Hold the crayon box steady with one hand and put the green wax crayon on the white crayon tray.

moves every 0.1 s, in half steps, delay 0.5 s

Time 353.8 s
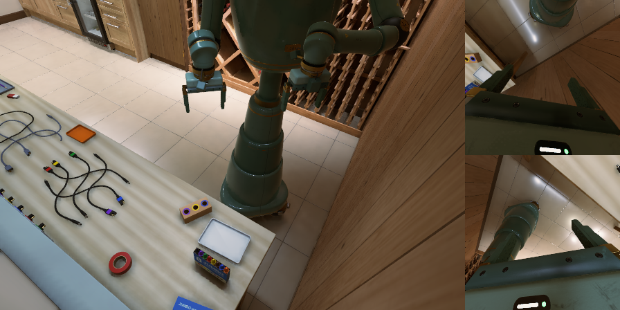C547 R485636429500600501403500475110e483608495 L564625421500600501597500525110e628575454

hold
R497496497499498504500 L498498498500498502500
R493492489496496509497 L495494495503496505497
R487484478488494521500 L492492494504496507500
R480474466483490535497 L490490492504494509500
R473464453476484549500e505502487 L490488490507492511500
R466456442471480562497e498500490 L487484487509490514495
R468450440468480567500e488498494 L482482484510488516500
R472446441467480569497e472496496 L480482484508488517497
R477446444465478570500 L480482484508488519500
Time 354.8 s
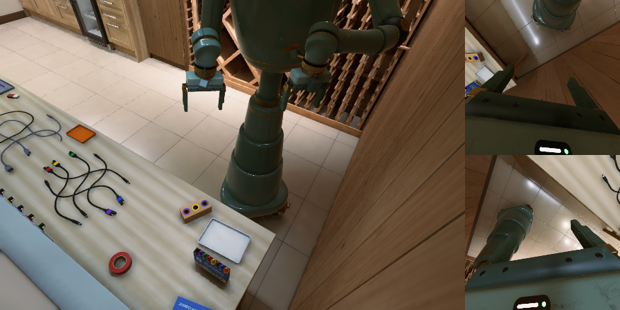C547 R483634426489599495405488472104e484608494 L563623420496600503596503527107e628575453

R482446447463476570496 L482482484510488518497
R485446452465478570500 L482480484510488518500
R490446455465478570497 L482480484508488517497
R495446458465478570500 L481480482508488517500
R499446461465478570497 L479480482510488518497
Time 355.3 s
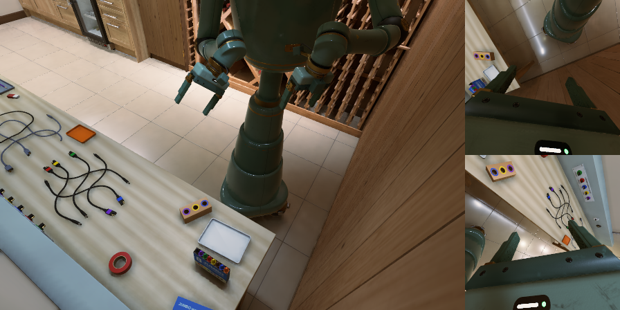C547 R475622410442573465434432468098e482608491 L559619416482598509592514537099e627574453

R504446462463480570500 L479480482510488518500
R506446466463480570497 L482480484510488518497
R511448469465478570500 L481480482510486518500
R514450472465478572497 L481480482510486518497
R517454474465480570500 L481480482508488517500
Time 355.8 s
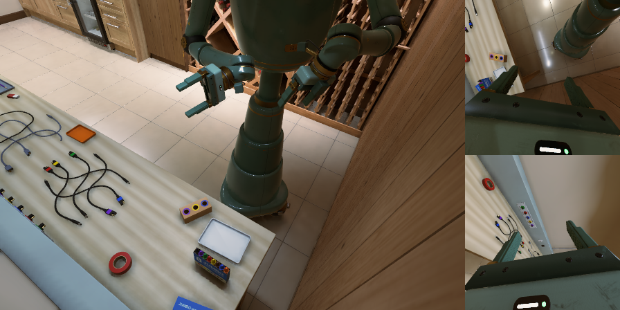C547 R472608398424513437493401488088e470605489 L554614411465593515584524549090e625574452

R521456477465480570497 L481480482508488519497
R524458478464482568500 L481480482508488519500
R524458480465482570496 L481478482510488518500
R527462482465480570500 L481478482510488518500
R527466484465480570497 L481478482510486518495
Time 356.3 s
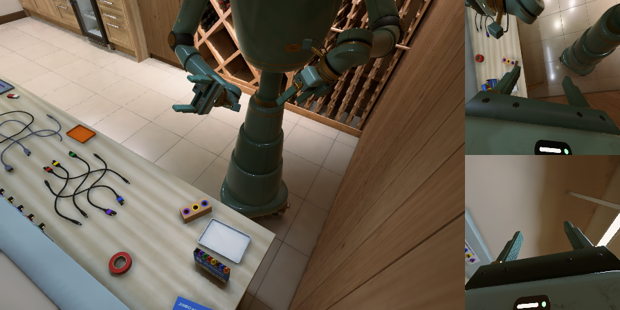C547 R475595389451448431553418524082e459601480 L549609406449584518573531561084e622573451

R527470484464482568500 L481480482510486516500
R527470484464482568497 L483478481508488517497
R527474485465482570500 L483478481508488519500
R527478485465482572497 L483478481510488518497
R527480484465482570500 L481478482510488518500
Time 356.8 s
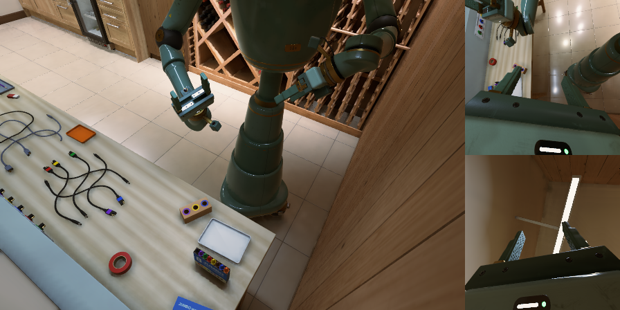C547 R482585384508413450580476555072e452594467 L544604401434573519560536571076e619573450

R525482482465480570497 L483478479508488517497
R523486482465482570500 L483478479508486517500
R521488483465482570496 L485478481510486518497
R518488481465482570500 L483478481510488518500
R515488478465482570497 L483478481510488516497
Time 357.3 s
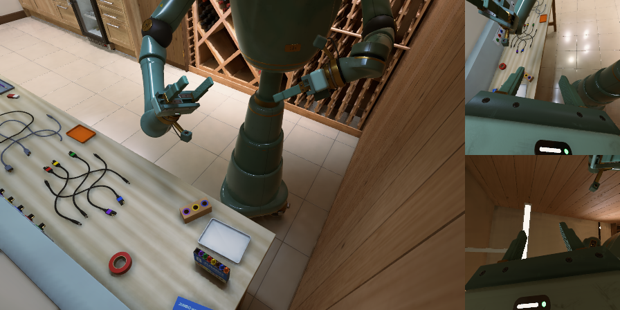C547 R489578379566427484563543564066e447583451 L539598396421559517546538581070e616573450

R513490475465482570500 L483476481508488517500
R510490471465482572497 L483476479508486519497
R507490470465484572500 L485476479510486518500
R505490466465484572497 L485478481510488518500
R500486463465482572500 L485478481508488519500
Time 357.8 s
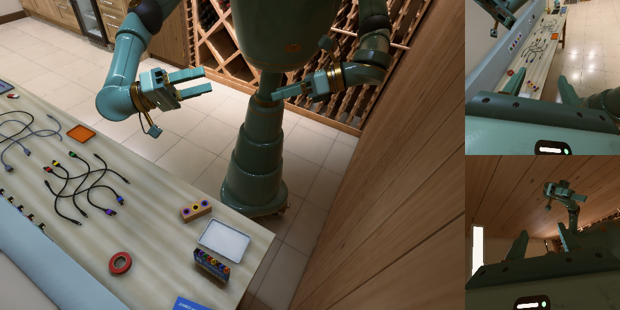C547 R494575374597480515510586549056e446566436 L535593390411545512530536588061e613572450

R497484460465482572497 L485478481508488517495
R496482456467484571500 L485478479510488516500
R496480454467484571500 L487478480510488516500
R494480456470484564500 L490480484507488515500
R493482461474486555497 L489484486507490513497
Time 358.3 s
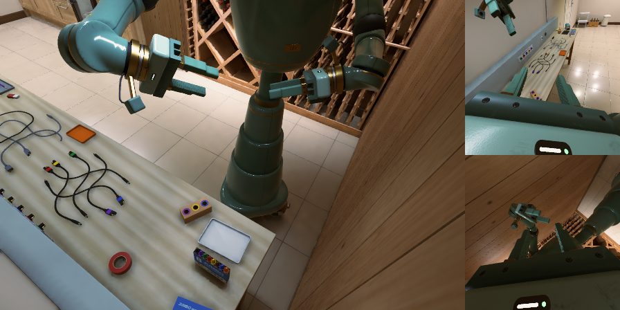C547 R496573365584548527447583517050e449546424 L531587384404529505514532594058e609572449

R495486468481490541500 L491488488507492511500
R496490481488494527500 L493488489504494507500
R498494490493498516500 L495492495501496506500
L496496499
hold
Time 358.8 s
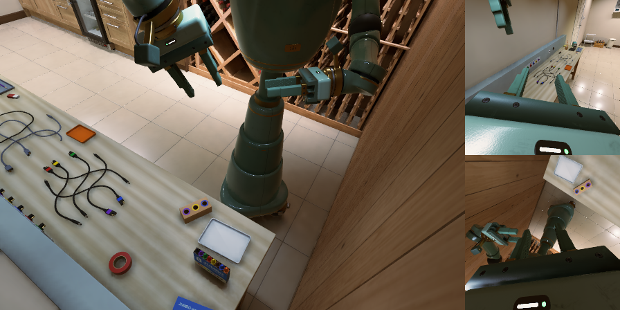C547 R494568354536592515408538487044e459528416 L527581379401515496500525597050e605572450

hold
hold
hold
hold
R500498502
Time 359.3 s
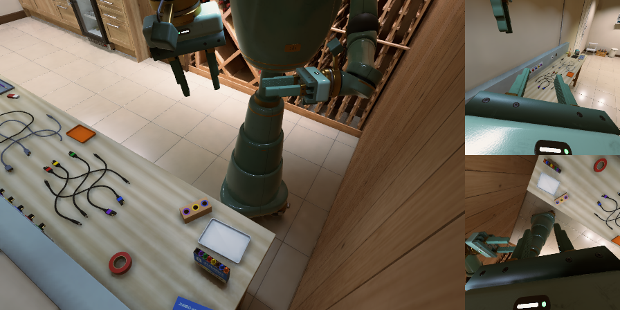C547 R494566350518598509404520481044e465523414 L526580377401510493495522597050e603572450

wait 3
R500500502
R500506502e500508500 L500504502e496510501
R500512502e502514500 L500512502e496518501
R500520502e502520500 L500520500e498524500
R500526500e500526500 L500526500e498528500
R500532500e500534500 L500532500e498534500
R500538502e500540500 L500538502e500542500
R500544502e498544498 L500544502e500546500
R500550500e496546499 L500550500e498546500
